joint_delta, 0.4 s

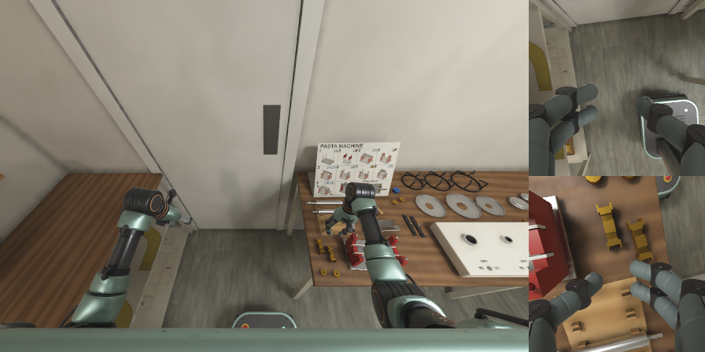R joints 14 13 82 18 -106 -81, 451 -302 111, -17 10 -98, 18 98 6, 25, tips 0 -22 145, 12 20 146, -12 21 146. L joints -1 24 113 23 -97 90, 458 330 197, 24 0 -97, -16 -99 -4, 36, tips 0 27 146, 12 -26 147, -12 -26 147. Torso joints 945. Base. Head 0 49. Camera 131 0 843, 65 0 -76, 0 -100 0

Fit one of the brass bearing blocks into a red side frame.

R583393298333483364499t500499500i500500500m500499500 L498501502501500501501t500500500i500499500m500499500 B500500500 E500500
